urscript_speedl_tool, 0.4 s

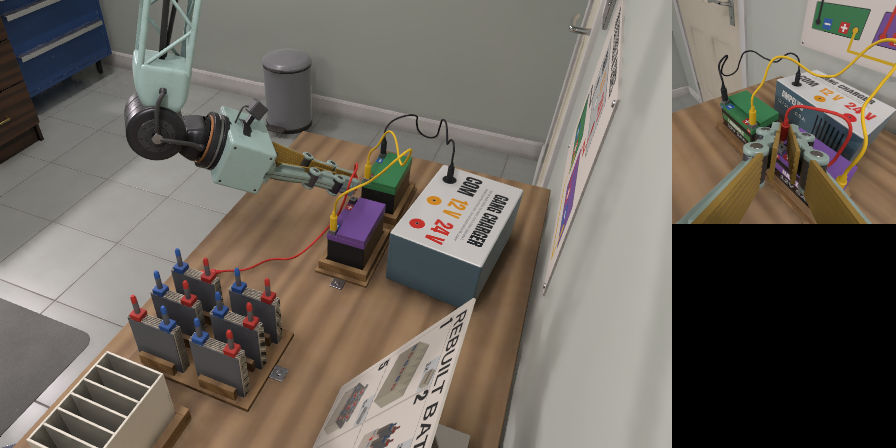R 23 580 810, 84 47 25, 28 0 -96, 11. Base. Camera 715, 1 64 76, 100 -2 0

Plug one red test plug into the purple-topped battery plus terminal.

speedl(in_tool([-0.025, 0.003, 0.013, 0.00, 0.00, 0.00]), a=5)
rq_move(255)
set_base([0.000, 0.000, 0.000])
